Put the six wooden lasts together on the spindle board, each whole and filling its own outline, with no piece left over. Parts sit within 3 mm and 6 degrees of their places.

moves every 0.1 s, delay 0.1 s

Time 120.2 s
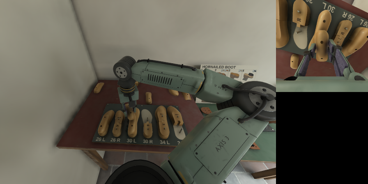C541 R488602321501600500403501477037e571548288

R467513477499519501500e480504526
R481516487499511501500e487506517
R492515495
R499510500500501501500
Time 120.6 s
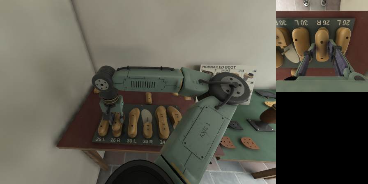C541 R473607312501600500400501506037e563548299

R500507500
hold
hold
hold
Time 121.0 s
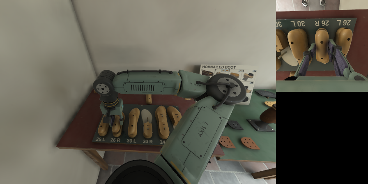C541 R473610311500600500400500507037e563550300

R500501500500499500500
R500503499500498500500
R499505499
R499506500
R500507500
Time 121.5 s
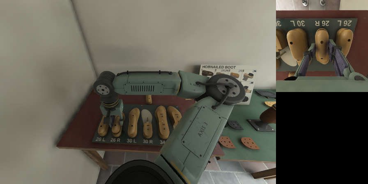C541 R473611311500600500400500505037e563551300

R500507500
R500506500
R500505500
hold
